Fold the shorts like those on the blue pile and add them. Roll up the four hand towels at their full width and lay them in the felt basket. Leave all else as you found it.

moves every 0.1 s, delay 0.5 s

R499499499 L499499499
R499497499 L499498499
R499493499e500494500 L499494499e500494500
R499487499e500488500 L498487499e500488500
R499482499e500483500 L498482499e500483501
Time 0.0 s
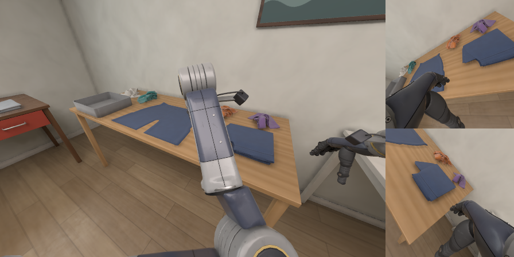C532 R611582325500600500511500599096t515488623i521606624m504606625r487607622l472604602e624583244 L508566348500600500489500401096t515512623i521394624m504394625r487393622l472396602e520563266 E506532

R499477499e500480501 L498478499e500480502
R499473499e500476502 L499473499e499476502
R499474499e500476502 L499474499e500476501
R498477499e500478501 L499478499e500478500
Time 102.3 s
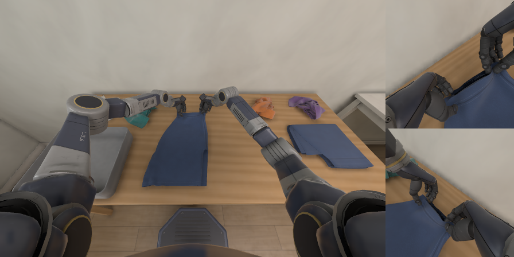C551 R514636390475597493474500596000t517548622i522560627m503553625r488550621l472552609e574600301 L484646399525597493474500403032t515477624i521430625m504430625r488430622l472428610e425566316 E500552

L501498501i500489500
hold
Ll500499500
hold
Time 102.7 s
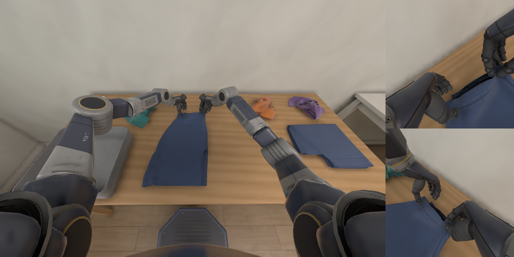C551 R514636390475597493474500596000t517547622i522560627m503553625r488550621l472552609e574600301 L484645401525597493474500403045t515483624i521423625m504423625r488422622l472420610e428567316 E500552

hold
R500507504 L497496498t500504500i500496500m500496500r500496500l500496498
R500516508 L494494497t500505500i500495500m500495500r500495500l500495498
R500518510 L492493497m500495500e496494500
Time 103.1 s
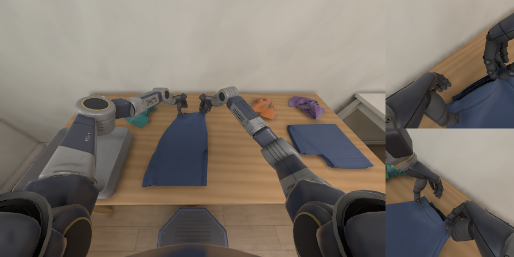C551 R514636390475597493474500596000t517547622i522560627m503553625r488549621l472552609e574600301 L485645403525597493474500403070t515495624i521411625m504411625r488410622l472409609e429568317 E500552

R499517509 L493493497
R500515507t500512495i498485495 L495493495501502503500
R500513504t500510496i498486495 L497495493502505507500
R500512504 L499495493503507508500
R500511503 L500496493502507507500
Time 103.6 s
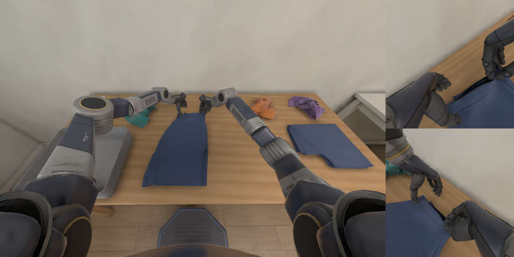C551 R514640392475597493474500596000t517547622i522560627m503553625r488549621l472552609e573600302 L483644402525597493474500403076t515499624i521408626m504408625r488407622l473408608e427567316 E500552

R500506501 L499498495501504504500
hold
R500499499 L500499498
hold
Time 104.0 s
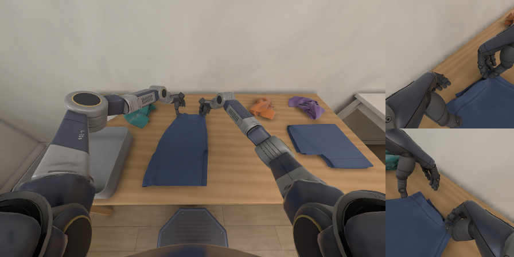C551 R514647395475597493474500596000t517547622i522559627m503553625r488549621l472552609e569600303 L481642401520598494471500404080t514501624i521406625m504406625r488406622l472405607e426563316 E500552

R500499499
R499499500t500505498i499489496m501499499r500503501l500502500
R498499502t499495501i499495498m501502500r500506501l500506500
R499499503t499483502i499504498m501510500r500510500l500514500
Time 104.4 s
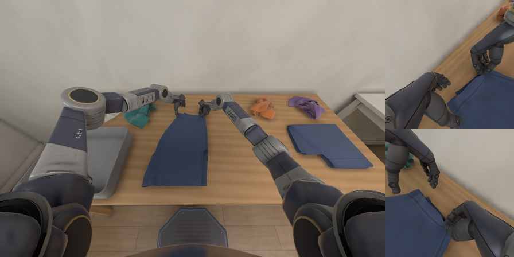C551 R514650397475597493474500596000t517547622i522559627m503553625r488549621l472552609e567600304 L480641400513599495465500406081t514501624i521406625m504406625r488406622l472405607e425560316 E500552

R499499503t498488502i499499499m500505500l501506500
R499499502t499482501i499510499m500512500r500509499l500509500
R499499502t500494500i500504500m500504500r500506500
R499499502t500489500i500511500m500511500r500510500l500512500
R499497502t500498500i500503500m500503500r500506501l500505500
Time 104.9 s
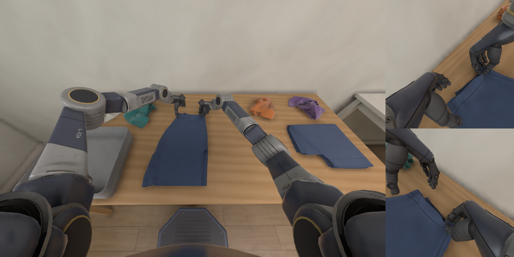C551 R514650398475597493474500596000t516544623i522559626m504555625r488553622l472555609e567600304 L480641400513599495465500406081t514501624i521406625m504406625r488406622l472405607e425560316 E500552

R500490501t500490500i500510500m500510500r500511500l501511500
R501484499t500484500i500516500m500515500r500513501l500516500
R501484496501497497500t500477500i500523500m500522500r500519501l499521498
R501486495502494494500t500480500i500519500m500519500r500517501l500517497
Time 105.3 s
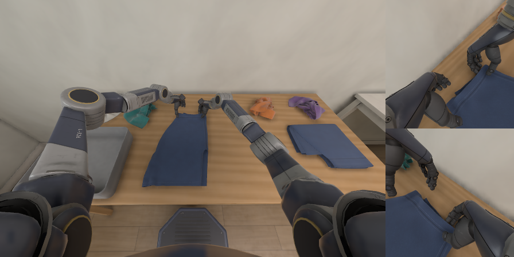C551 R513650399475597493474500596022t515528624i521565625m504565625r488563621l472566609e565598306 L480641400513599495465500406081t514501624i521406625m504406625r488406622l472405607e425560316 E500552

R500487495503493492500t500488500r500515499
R500488496503494493500
R500493497501496496500
hold
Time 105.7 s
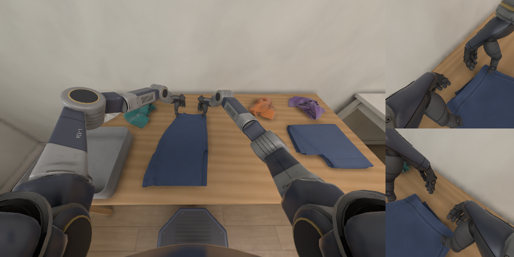C551 R513646400476597493473500596049t515515624i521579625m504579625r487577622l472582610e565597306 L481641399513599495465500406081t514501624i521406625m504406625r488406622l472405607e425560316 E500552

hold
hold
hold
R500502492501505503500 L503503495501499500500
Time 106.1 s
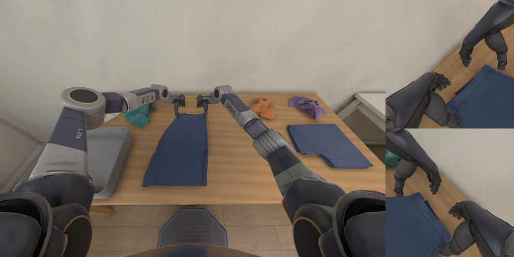C551 R514641399486599495464499593080t515499624i521594625m504594625r487594622l472595607e567595307 L481641400513599495465500406081t514501624i521406625m504406625r488406622l472405607e425560316 E500552

R499505486501510507500e513515487 L505506491
R500507483500512509500 L506507489502499500500
R499506484500512509500 L506507489502498500500
R499507483500512508500 L506508489501498500500
R499508485500511508500 L505508490501498499500
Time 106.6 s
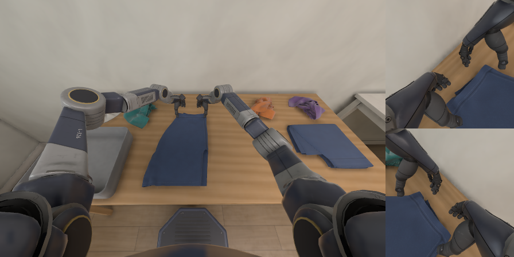C551 R514641398486599495465500593080t515499624i521594625m504594625r487595622l472595607e567595307 L481641399513599495465500406081t514501624i521406625m504406625r488406622l472405607e425560316 E500552

R499514490500506505500e500511491 L503513493e501510500
R499519496500502502500e497507495 L501517496e501519500
R500518499 L500517498
R500513499 L500513499
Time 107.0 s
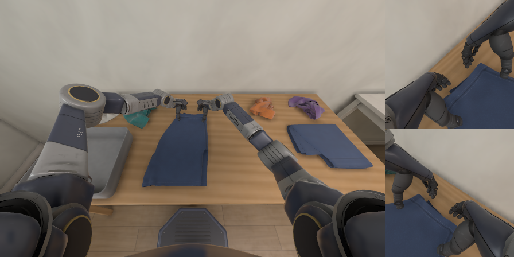C551 R513644392473596499482496598080t515499624i521594625m504594625r487595622l472595607e572603300 L483645396514599498468502405081t514501624i521406625m504406625r488406622l472405607e425558316 E500552

R500507499 L500507499
L500502498
hold
R500502499r500499500 Lt501499500
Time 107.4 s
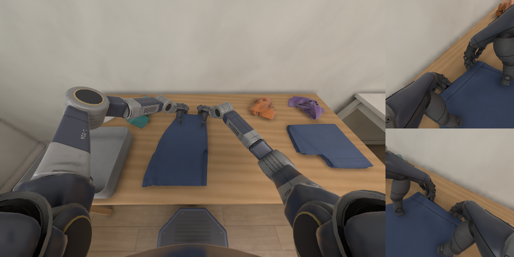C551 R512651389467594502491495599080t515499624i521594625m504594625r487595621l472595607e573609295 L484651394514599498469503405081t514501624i521406625m504406625r488406622l472405607e426560317 E500552

Rt500503500i500498500m500498500r500497500l500498501 Lt501496500i500502500m500503500r500502500l500501500
R500502497t500508501i500496501r500493500l500495502 L499502497t501491501i500504500r500505500l500504502
R500502496t500517501i500491501m500495501 L499502496t501480501i500510501m500506500r500506500
R500502496t501529499i500485500m500491500r500494500l500496501 L499502496t502467498i500516500m500509499r500505500l500503501
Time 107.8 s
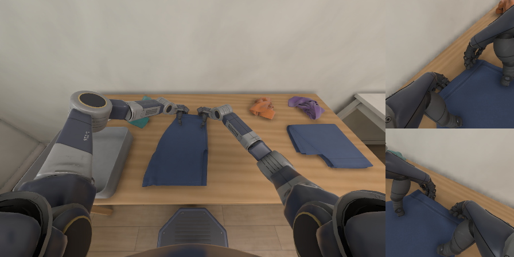C551 R512653389467594502491494599080t515499624i521594625m504594625r487595621l472595607e572610294 L484653394515599499469503405081t514501624i521406625m504405625r488406622l472405607e427564317 E500552

R500502496t502536495i500482499m500489499 L499502496t502462495i499518499m500511499r500504500e497504499
R500502496t502532493i500482498m500487499r500493500l500495500 L499503496t502466493i499517498m500512499r500506500l500505500e496504498
R501502496t501521493i500485497m499486499r500490500l500494500 L499502497t501479493i500514497m500512499r500509500l499507500e497505499
R501502496t500503499i500495499m499492500r500493500l500496500 L498500496t500497499i500505499m500506500r500506500l499504500
R501502495t498486503i500504500r500495500l500495500 L498500495t499514504i500497501m500502501r500505500l500504500
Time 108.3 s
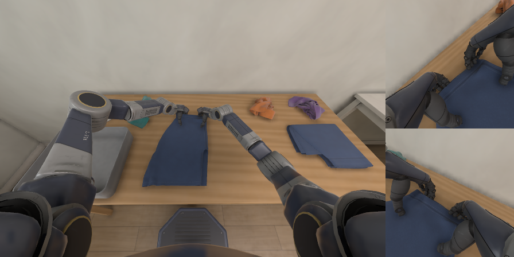C551 R512653389467594502491494599072t515504625i521590626m504593625r488591621l472591609e572610294 L484653394514599498469503405074t515498625i521410626m504408625r488410622l473409609e426563317 E500552

R502502495t498472505i500513502m500504501r500501500l500501500 L498500496t498528506i500488502m500495502r500498500l500499500
R502502495t498479504i500508501m500499501r500496500l500496500 L498500496t498521504i500493501m500500501r500503500l500504500e496504498
R501502495t499486502i500508501m500501501r499498500l501500500 L498501495t499520502i500492501m499498501r499500500l500501500
R501502495t500497500i500499500m499497501r499495500l500497500 L499502495t499512500i500499500m499502500r500503500l500503500
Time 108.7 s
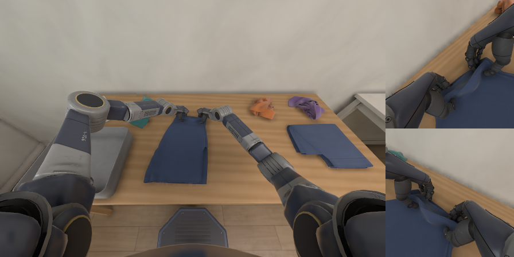C551 R512653388467594503491494599020t517540620i521569624m505580624r488584621l472585609e573611293 L484654392515599499469503405020t517460620i520429624m504421624r488417622l473415609e425564316 E500552

R501503495i500499500r499496500 L499502495t499510500i500501500m499503500
R501503495t500502500i500496500m499495500r500495500l500496500 L499502495t499501500i500505499m500505499r500504500l500504500e497506499
R501503495t500506500m500498500r500495500l500495500 L498502495t500493500i500503500m500502500r500505500l500505500
R501503495t501516498i500493499m500496499 L498502495t501480497i500508499m500504499
